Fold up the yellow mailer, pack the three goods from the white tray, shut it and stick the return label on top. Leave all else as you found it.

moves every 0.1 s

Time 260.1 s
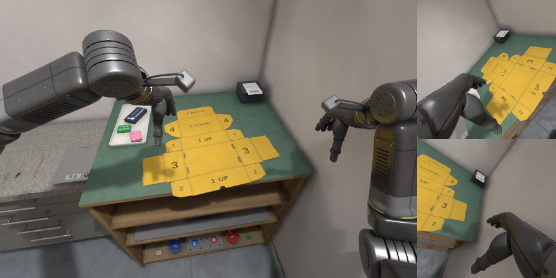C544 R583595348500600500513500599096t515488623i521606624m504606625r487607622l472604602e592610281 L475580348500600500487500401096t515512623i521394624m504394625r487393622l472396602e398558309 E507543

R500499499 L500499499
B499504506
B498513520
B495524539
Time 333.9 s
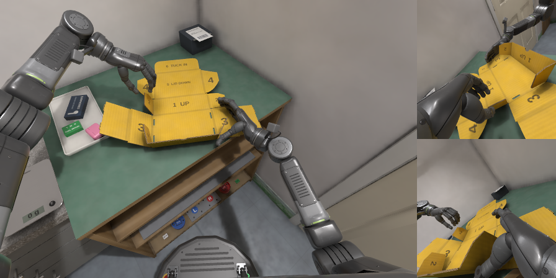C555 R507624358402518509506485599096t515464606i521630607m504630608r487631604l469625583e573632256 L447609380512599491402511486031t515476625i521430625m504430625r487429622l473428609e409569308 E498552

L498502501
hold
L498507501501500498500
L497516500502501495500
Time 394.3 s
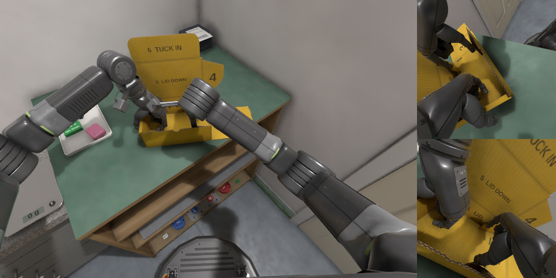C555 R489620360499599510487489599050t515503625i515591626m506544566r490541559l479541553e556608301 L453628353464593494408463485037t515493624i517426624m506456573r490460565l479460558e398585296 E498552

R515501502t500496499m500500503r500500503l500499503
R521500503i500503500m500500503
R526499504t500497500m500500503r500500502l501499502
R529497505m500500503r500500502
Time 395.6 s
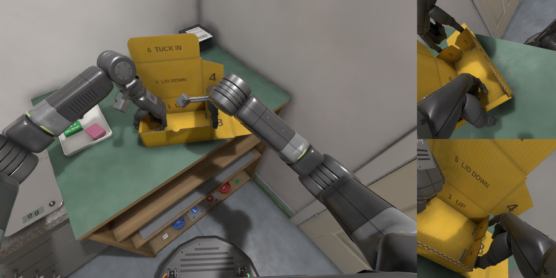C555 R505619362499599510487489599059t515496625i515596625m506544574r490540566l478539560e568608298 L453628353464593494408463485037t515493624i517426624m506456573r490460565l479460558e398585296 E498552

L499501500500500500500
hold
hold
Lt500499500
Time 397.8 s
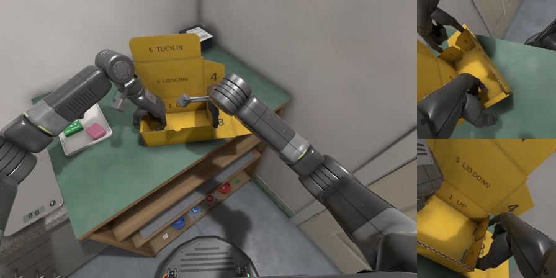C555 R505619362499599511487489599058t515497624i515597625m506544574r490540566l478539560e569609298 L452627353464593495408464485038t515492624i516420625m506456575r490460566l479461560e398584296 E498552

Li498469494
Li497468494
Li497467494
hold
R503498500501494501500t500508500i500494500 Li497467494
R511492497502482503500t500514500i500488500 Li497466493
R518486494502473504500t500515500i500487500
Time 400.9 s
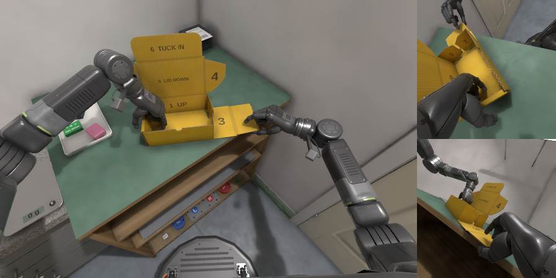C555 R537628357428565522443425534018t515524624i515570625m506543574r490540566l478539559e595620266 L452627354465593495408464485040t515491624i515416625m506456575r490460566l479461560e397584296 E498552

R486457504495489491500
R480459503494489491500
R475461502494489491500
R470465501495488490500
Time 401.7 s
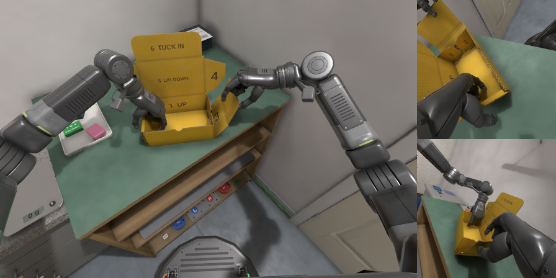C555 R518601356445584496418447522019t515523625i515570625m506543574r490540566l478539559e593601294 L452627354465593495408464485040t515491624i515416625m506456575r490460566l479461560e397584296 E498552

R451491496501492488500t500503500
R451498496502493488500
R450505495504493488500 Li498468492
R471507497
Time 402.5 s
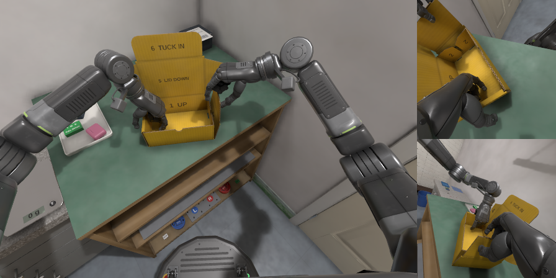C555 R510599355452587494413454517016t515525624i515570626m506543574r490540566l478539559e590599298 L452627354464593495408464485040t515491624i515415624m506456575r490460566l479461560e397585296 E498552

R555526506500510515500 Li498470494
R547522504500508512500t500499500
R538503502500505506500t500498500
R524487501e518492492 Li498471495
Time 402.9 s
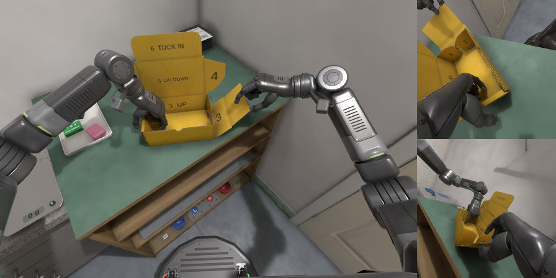C555 R529605356438578500424440526017t515525624i515570626m506543574r490540566l478539559e599606285 L452627354464593495408464485040t515491624i515416624m506456575r490460566l479461560e397585296 E498552

R511489501500500500500
hold
Li498472495
R498501501
R499501501500501500500t500497500i500502500
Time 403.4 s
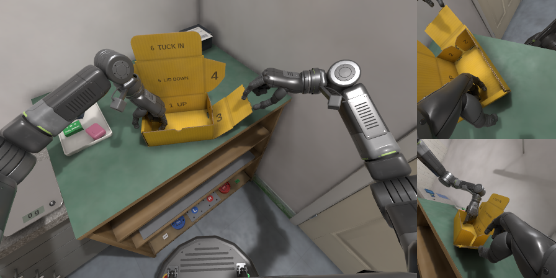C555 R532601356438578500425440526018t515524624i515570626m506543574r490540566l478539559e601603285 L452627354464593495408464485040t515491624i515416625m506456575r490460566l479461560e397584296 E498552

R505504505505510503500i500503500
R513508508511521506500
R518510510515527508500i500501500 Li498473495
R517511510515527508500
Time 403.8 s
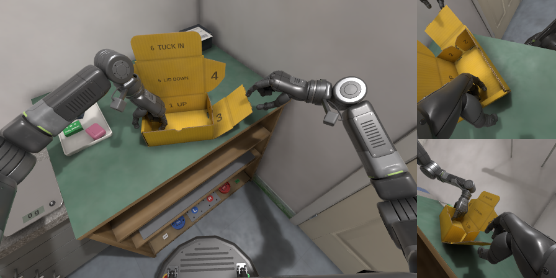C555 R537603360435572525436431534022t515521624i515573626m506543574r490540566l478539559e604609273 L452627354464593495408464485040t515491624i515416625m506456575r490460566l479461560e397584296 E498552

R511516509511520506500
R504523507506512503500 Li499473496
R499528507503506501500
R497529506 Li499474496
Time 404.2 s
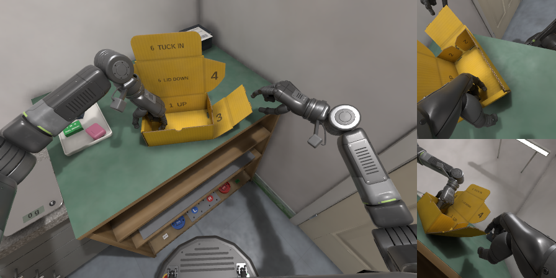C555 R540611363438564546448423538022t515521624i515573626m506543574r490540566l478539559e600617263 L452627354464593495408464485040t515491624i515416625m506456575r490460566l479461560e397584296 E498552

R497520504
R498509502
hold
hold
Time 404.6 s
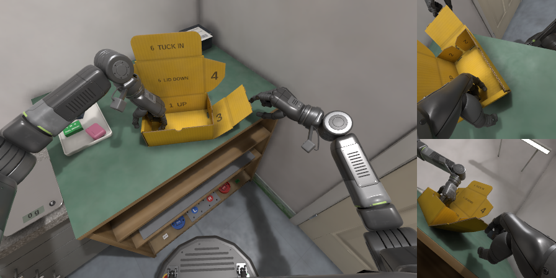C555 R540615364438564546448423538022t515521624i515573626m506543574r490540566l478539559e598619262 L452627354465593495408464485040t515491624i515416625m506456575r490460566l479461560e397584296 E498552

R486502499500493500500 Li498473495
R474502498500487500500
R466503497499486500500
R466503497499489500500
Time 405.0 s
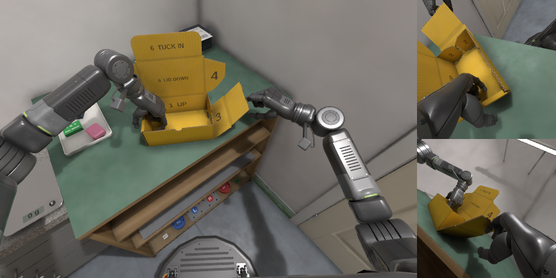C555 R532616363433564537444423531022t515521624i515573626m506543574r490540566l478539559e594620267 L452627354465593495408464485040t515491624i515416625m506456575r490460566l479461560e397584296 E498552

R467505496500491500500
R469506497500492500500e491501509
R471505497500494500500
R472502497500495500500 Li499472495
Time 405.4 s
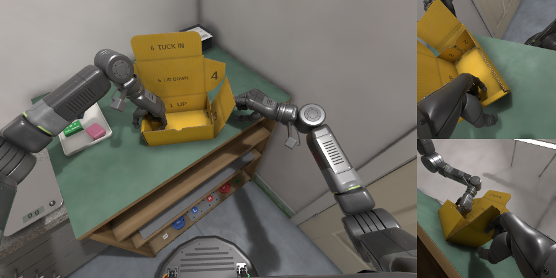C555 R519617361429564530441423524022t515521624i515573626m506543574r490540566l478539559e589620272 L452627354465593495408464485040t515491624i515416625m506456575r490460566l479461560e397584296 E498552

R474497497500496500500
R476491498499497499500
R478487498
R479487498499498497500
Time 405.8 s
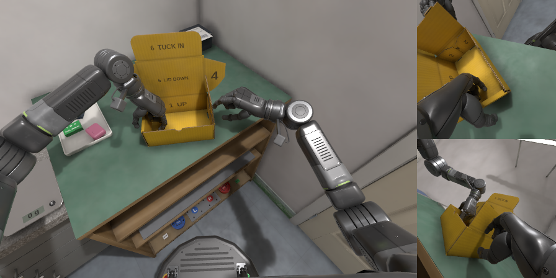C555 R510614359428565526439424522020t515521624i515570625m506543574r490540566l478539559e586620275 L452627354465593495408464485040t515491624i515416625m506456575r490460566l479461560e397584296 E498552

R480489499498495491500i499504500
R480491499496492485500i499507501
R482493500494491481500i499508501
R484496501493491478500i499507501
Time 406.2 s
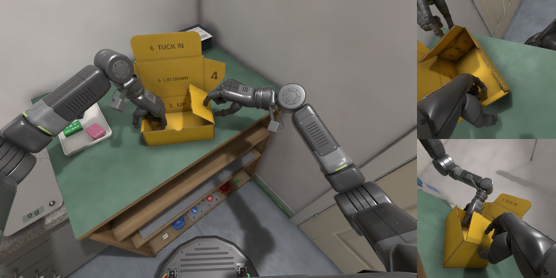C555 R503610358439577517426436519021t515521624i515571625m506543574r490540566l478539559e587612286 L452627354464593495408464485040t515491624i515416625m506456575r490460566l479461560e397584296 E498552

R487499501494492476500i500506501 Li498471494
R490501501494494476500
R492503502495495474500
R492503503496495473500i500501500 Lt500501500
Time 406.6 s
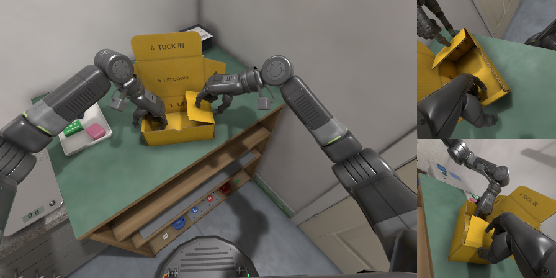C555 R501610358462592507409462516024t515521624i514576626m506543574r490540566l478539559e584600300 L452627354464593495408464485040t515491624i515416625m506456575r490460566l479461560e397584296 E498552

R492503503496494473500i500499500
R493504503497493477500 Li498472495
R496506503499493486500i501498500
R499509502500493496500i501497500
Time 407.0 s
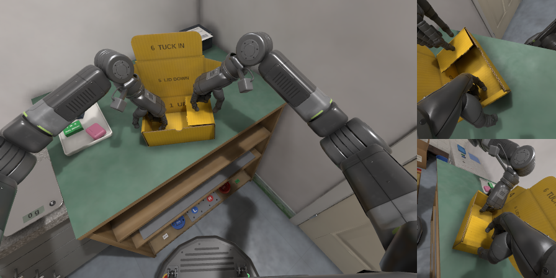C555 R500611358497600501400497507024t515521624i515577626m506543574r490540566l478539559e576589310 L453627354465593495408464485041t515492624i515416625m506456575r490460566l479461560e398584296 E498552

R501510502500493500500i501496500
R500511502500492502500 Li498473495
R500512503500492506500t501504500i501494499
R502514503499493512500t501508499i501491498m500500497r500500498l500500498
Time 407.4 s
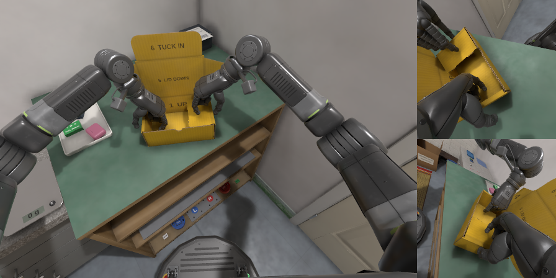C555 R500615359493600500400493497023t515521624i515574626m506543574r490540566l478539559e575591310 L453627354465593495408464485041t515492624i515416625m506456575r490460566l479461560e398584296 E498552

R505517504498494521500t501509498i501491498r500500497l501500497
R506519503498495527500t501510498i501490498m500500497r500500497
R504516503498498521500t500505499i500494499m500500497r500500497l501501497
Rt500503500i500496500m500500497r500500497
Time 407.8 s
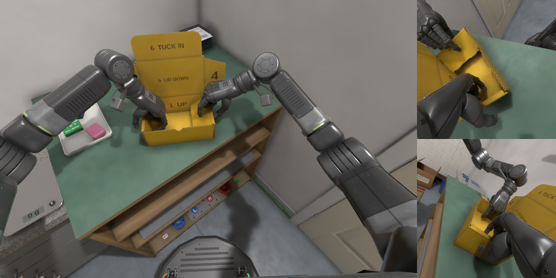C555 R501619360466594497406466490017t515525623i516571625m506543571r490540563l479539557e577600304 L452627354464593495408464485041t515492624i515416625m506456575r490460566l479461560e397584296 E498552

R498504501500500502500t500500501i500498500m500500497l500500498 Li498473496
Rt500499501i500499500r500501498l500500499
Ri499500500r500501500
R498503502500500497500t500505499i500496499m500500501r500501501l500500501
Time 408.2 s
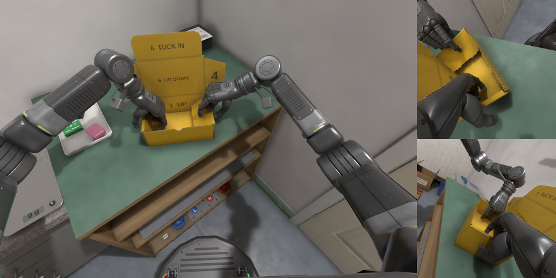C555 R501620360462592497408462490019t515523624i515571625m506543568r490541560l479540554e577600303 L452627354465593495408464485041t515492624i515417625m506456575r490460566l479461560e397584296 E498552

R497502501501499491500m500500502r500500502l500500502
R497501501502499485500t500506499i501493499
R497501501502499482500t500506499m500500502 Li498472495
R497501502502499482500r500500501
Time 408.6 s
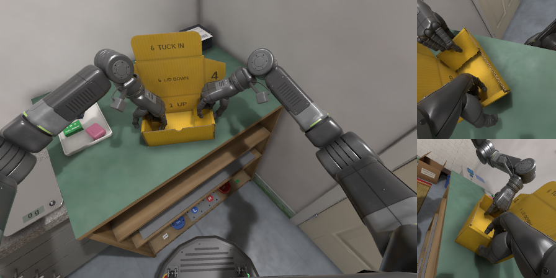C555 R501620360475597498404475489016t515525624i515569624m506543569r490541562l478540556e575596307 L452626354465593495408464485041t515492624i515417625m506456575r490460566l479461560e397584296 E498552

R497502501502499483500t500505499
R497502501502499483500t500505499 Li498471494
R497502501502499482500i500496500
R497502501502499483500t500505499i500496500e494482510
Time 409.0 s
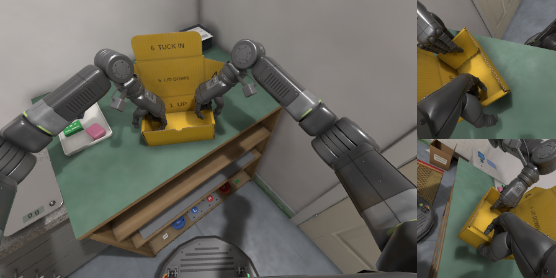C555 R501620360502600501401503487012t515528624i516567624m506543570r490541562l478540556e571589311 L452626354465593495408464485041t515492624i515416625m506456575r490460566l479461560e397584296 E498552

R498503501502500484500t500506499i500494499
R498506501502500485500t501508499i501493499m500500499r500500499 Li499470494
R498512501501499488500t500509498i501492498m500501498r500500498l501500499
R497516501501499491500t501509498i501492499m500500497l500500498
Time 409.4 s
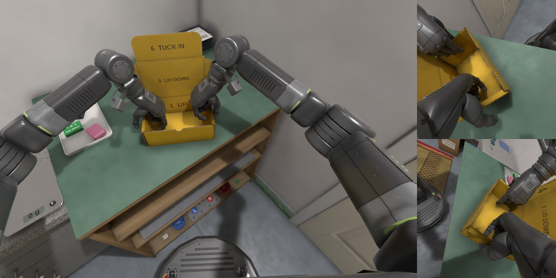C555 R502621360521598503403521487007t515530624i516563624m506543570r490541562l478540556e566584315 L452627354465593495408464485041t515492624i515416625m506456575r490460566l479461560e398584296 E498552

R498520501501500493500t500509498i500495499m500500497r500500497
R499521501500500494500t500507498i500499500m500500497l500501498 Li498470493
R500518501500500496500t500506499i500500501r500501498l501501498
Rt500506499i500500501m500501499
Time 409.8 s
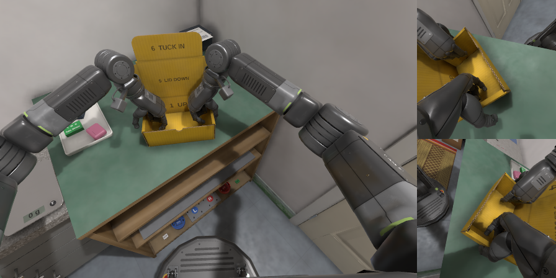C555 R501626360529596505405530486013t515526624i515565624m506544566r490541559l479541553e564584315 L453627354465593495408464485041t515492624i515415625m506456575r490460566l479461560e398585297 E498552

Rt500505499i500499500m500500501r499501500l501500500
Rt500504500i500498500m500500502r499500502l500499502 Li498469493
Rt501506499m500500504r500499503l500499503 Li499469493
R502508501t502515497i502488498
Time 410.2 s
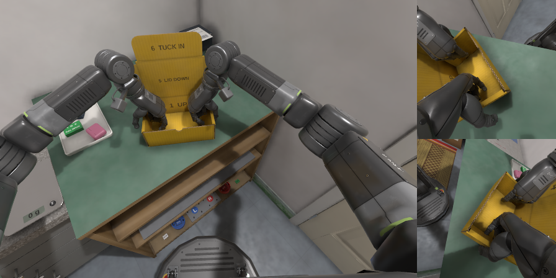C555 R501626360529595505405530486015t514526624i515568625m506544567r490541560l479540555e564584315 L453627354465593495408464485041t515492624i515416625m506456575r490460566l479461560e398584297 E498552

R503507501t503525492i504477493m500500501r500501500l501500500
R503507501t503525492i504476492m500500498r500501498l500501498
R504508501499500499500i504475491
R503507501t502524492m500501498r500501498 Li498470494
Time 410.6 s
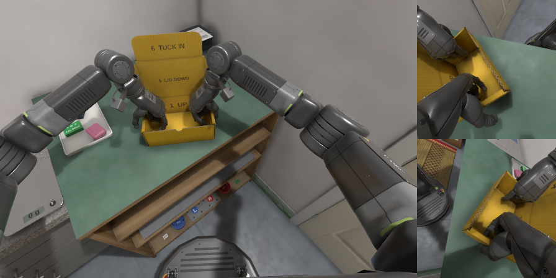C555 R502627360529595505405530487006t515531623i517562624m506544567r490542560l478541554e565585315 L452627354464593495408464485041t515492624i515415625m506456575r490460566l479461560e398584296 E498552

R502506501499500500500t502523491i503479492m500501498l500500499 Li498470494
Rt502523491r500500499
R501504500t503524490i502483493l500500499 Li498471494
R501504500t503526489m500500499r500499499
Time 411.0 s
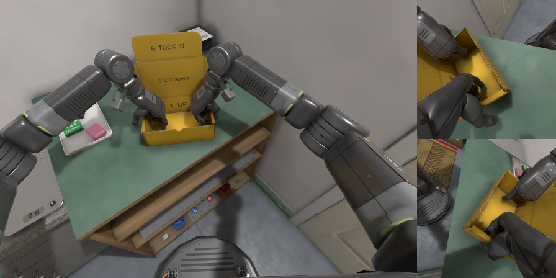C555 R502627360530595505406530486000t516535622i518554622m506545565r490543558l478541553e565585315 L452627354465593495408464485041t515492624i515415625m506456575r490460566l479461560e398584296 E498552

Rt503527489i501484493l500501499
Rt503528488i501482492m500500499r500500498
Rt504529487i502481491m500500499
Rm500500499l501500499
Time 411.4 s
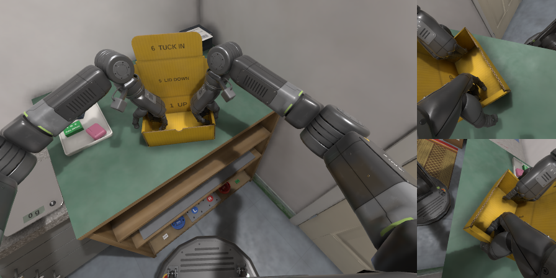C555 R503627360530595505406531486000t515535623i517554623m506545564r490544558l478542552e565585315 L453627354465593495408464485041t515492624i515415625m506456575r490460566l479461560e398584296 E498552

hold
Li498472494
Rt502518493i500488495
Rt500503499i500498499r500499500 Li498472495
R501502500499500502500t500499500i500501500r500500501
